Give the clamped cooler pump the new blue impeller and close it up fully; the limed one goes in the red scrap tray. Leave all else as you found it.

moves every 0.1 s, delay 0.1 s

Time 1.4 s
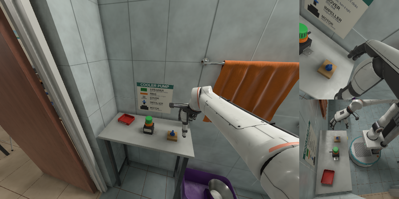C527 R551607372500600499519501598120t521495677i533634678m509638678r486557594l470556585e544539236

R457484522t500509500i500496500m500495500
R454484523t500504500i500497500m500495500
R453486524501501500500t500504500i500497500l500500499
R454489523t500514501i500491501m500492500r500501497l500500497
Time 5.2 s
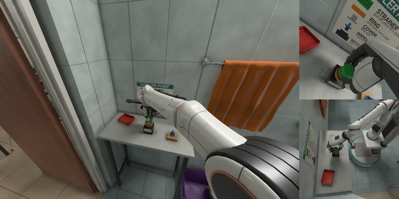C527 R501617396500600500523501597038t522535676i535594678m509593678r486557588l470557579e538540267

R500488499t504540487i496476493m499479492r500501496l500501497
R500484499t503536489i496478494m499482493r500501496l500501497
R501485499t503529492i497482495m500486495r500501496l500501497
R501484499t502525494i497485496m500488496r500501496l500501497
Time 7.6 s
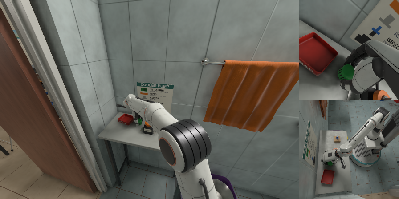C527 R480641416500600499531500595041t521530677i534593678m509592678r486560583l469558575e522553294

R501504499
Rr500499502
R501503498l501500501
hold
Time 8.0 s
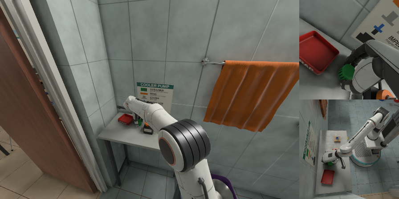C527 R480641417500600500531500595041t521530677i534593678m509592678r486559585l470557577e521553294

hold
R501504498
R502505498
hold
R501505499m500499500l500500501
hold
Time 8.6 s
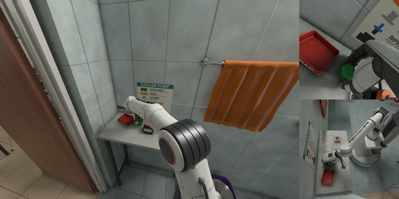C527 R480641417500600500531500595041t521530677i534593678m509592678r486559585l469557577e521553294

hold
Rt501505500i499497500
Rt500502500i500499500
R502504498t500499500i500501500m500501500
Rt500499500i500502500m500502500
Rt500498500i500502500m500503500
R501502498t500497500i500503500m500503500
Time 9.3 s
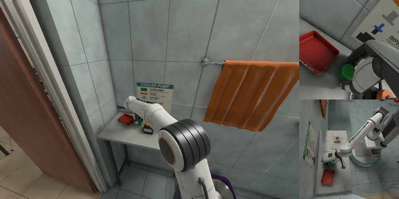C527 R480641417500600500531500595043t521529677i534594678m509594678r486559585l469557578e522553294

R501494498t500493500i500508500m500507500r500500501l500500501
R501483498t500487500i500518500m500514500r500500503l501499503
R501466499i500517500m500515500l501498504
R502453498500501500500t501496500i500509500r500500503l501498504
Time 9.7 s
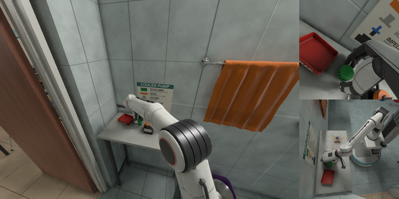C527 R480635416500600500531500595070t521518677i534610678m509608678r486559588l470556581e522552292

R504449496500503500500t501502500r500500503l500500503
R508450492500506500500t500504500r500500503l500500502
R517458483500513500500t500503500i500499500r500500503l500500502
R527468474500520500500r500499502
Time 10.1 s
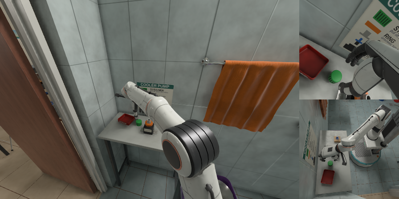C527 R484614413500600501542500591070t521521677i534612678m509612678r486559592l469555584e524549288

R533484468499525500500
R534495467499527499500r500499501
R531505469498527499500
R526511474498524499500
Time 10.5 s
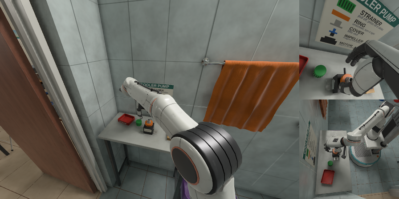C527 R497610400499600501572500569070t521521677i534612678m509612678r486557593l469555585e527545281

R517521484498516499500
R506529494498507499500
R501528499
R500520499499501499500
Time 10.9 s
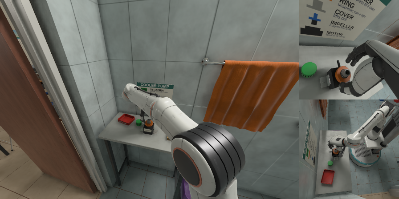C527 R501621396499600500582500557070t521521677i534612678m509612678r486557594l469555585e527546282

R501509498
hold
hold
R501499499500499500500t500503500i500496500m500497500
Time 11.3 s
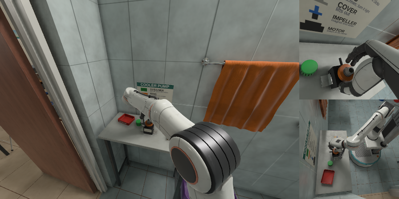C527 R501623396500600500582500557070t521521677i534612678m509612678r486557594l469555585e526546283

R501499499500498500500t500508500i500491500m500492500
Rt500512500i500487500m500488500
R501499499501499500500t500511500i500488500m500488500
R501499499501499500500t500498500i500498500m500495500
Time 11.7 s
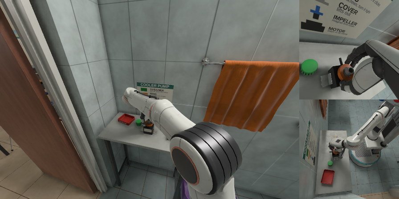C527 R501623396500600500581500558052t521528677i534601679m509601678r486557594l469555585e527546282

R501499499500498500500t501508498i499493498m500496498
R500499499500491500500t502530493i498484496m499487495r500500497l501501497
R500499499500482500500t504550484i497474493m499479492r500500496l501501496
R501498499500473500500t505555480i496471491m499476490r500500496
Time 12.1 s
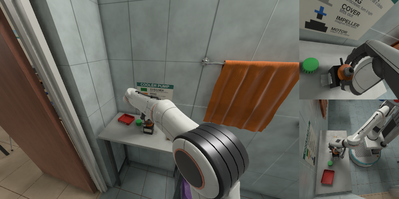C527 R501624396500600500572500569049t521530676i534600678m509599677r486557591l470556582e529544279

R501498499501466501500t506555480i496469491m499474490r500500496l501501496
R501498498501462501500r500500496
R501498498501464501500r499500496l501501497
R501498499501474501500t505552480r499501496l500501497
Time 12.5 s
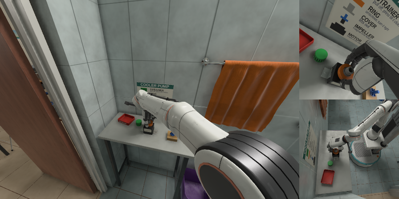C527 R501624396501600499528501596048t522531676i535601678m508599678r486557586l470557578e536540269

R501498498501484501500t504549482i496471491m499476491r500501496l500501497
R501498498501489500500t504547484i496472492m500477492r500501496l500501497
R501498498501490500500t503545485i496473492m500478492r500501497l500501497
R501498499500494501500t503543486
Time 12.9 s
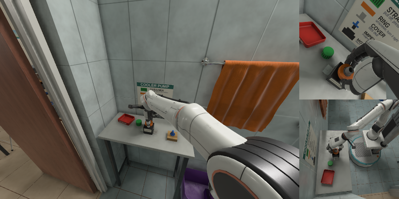C527 R501624396501600500507500600048t522531676i535601678m509600678r486558581l469559574e538539267

Rt503542487i496474493m499479492r499502498
Rt503541487i497475493
R501498498t503540488m500480493r499502499
R502498499t502531492i497481496m500485495r500501499
R504498503t500511498i498494499m500495498r501500500
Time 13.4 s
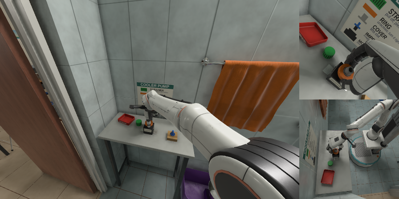C527 R501624396500600500506500600048t522531676i535601679m509599678r485560580l469559573e539539267

R509499509t500499500i499501500m499500500r500499500
R517499515i500502500m500502500
R522499520t499502499i500504500m500504501
R517500526t500506499i500504500m500504500
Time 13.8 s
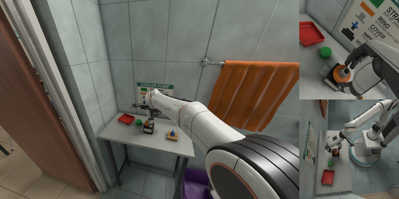C527 R507623401500600499506501600060t519520677i534602679m508600678r486559580l469559573e539540271

R509499530t503505499i500505500m500506500r500500502l500499502
R495500529t506501500i500508500m500510500r500499502l501497504
R484499524t507501500m500507500r500498508l501498507
R474499514t508500500i500503499r500499506
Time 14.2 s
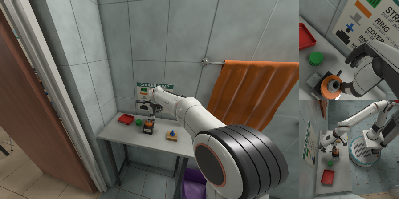C527 R507623413500600499505501600065t514524676i534610678m508610678r486558584l469556577e536544281

R469499502t512499501r500499504l500499503
R470500487t512493502m501500500r500500503l500500502
R479501475t508488502r500500503l501500502
R492502469t502485502r500500503l501500502
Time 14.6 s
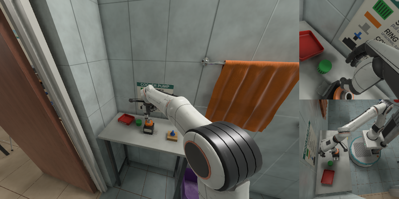C527 R495623410500600500506500600059t530531676i534611678m509610678r486557590l469556581e534544280

R506501469t496486501r500500503l501500502
R518500475t494490500r500500503l500500502
R526500484t491495500l500500502
R530500497t491499500
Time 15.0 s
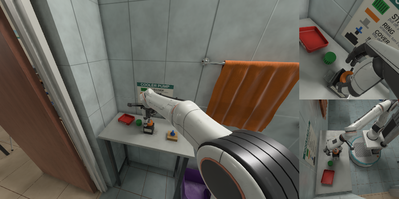C527 R500623401500600500506500600075t527514677i534611678m509610678r486557593l469556584e538540270

R529499510t492504500
R521499521t494507500
R511499527t497510500
R497499528t501511500
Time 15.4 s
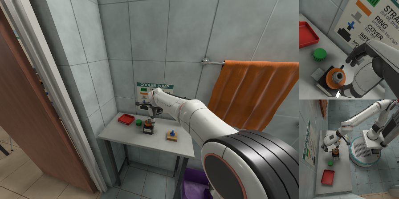C527 R509623407500600499506501600074t515515677i534610678m509610678r486557593l469556584e538542275

R485499525t505511500
R474499514t506507500
R470500501t510503500
R471500487t511496501
